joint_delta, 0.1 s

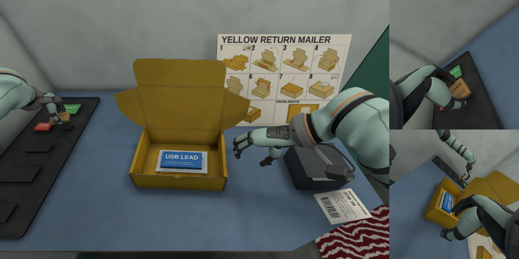R joints 44 51 -12 129 111 -97 23, 427 -130 929, 4 13 -99, 34 93 14, 45, tips 12 11 104, 17 68 106, 4 68 105. L joints 50 67 -24 85 74 -85 66, 626 442 871, 0 1 -100, -94 -35 0, 38, tips 12 -14 104, 18 -64 105, 3 -64 105. Torso joints 171. Base. Head 0 35. Camera 196 1 1284, 67 0 -74, 0 -100 0

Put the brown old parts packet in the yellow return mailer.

R500500500500500500500499t500501500i500500500m500500500 L468545516612543462554485t501490498i500507499m500504499 B500500500
